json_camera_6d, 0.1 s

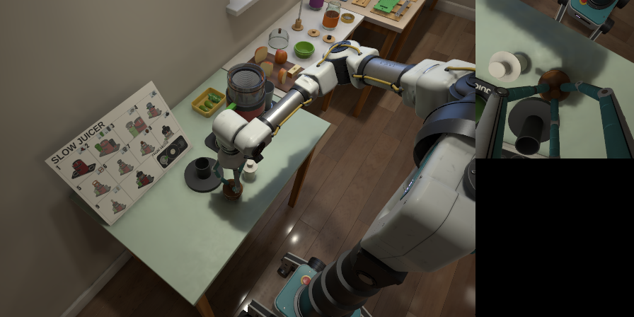R -18 84 1044, 0 57 82, -65 62 -43, 24, tips 0 -18 200, 16 9 199, -16 9 199. Base. Camera 990, 0 -57 -82
{"arm": {"position": [-0.018, 0.084, 1.044], "rotation": [0.756, 0.538, -0.373, -0.655, 0.624, -0.426], "gripper": 0.024, "thumb": [0.000, -0.018, 0.200], "index": [0.016, 0.009, 0.199], "middle": [-0.016, 0.009, 0.199]}, "base": [0.000, 0.000, 0.000]}

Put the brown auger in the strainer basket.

{"arm": {"position": [-0.018, 0.085, 1.046], "rotation": [0.755, 0.539, -0.372, -0.655, 0.624, -0.426], "gripper": 0.016, "thumb": [0.000, -0.013, 0.200], "index": [0.012, 0.007, 0.199], "middle": [-0.012, 0.007, 0.199]}, "base": [0.000, 0.000, 0.000]}
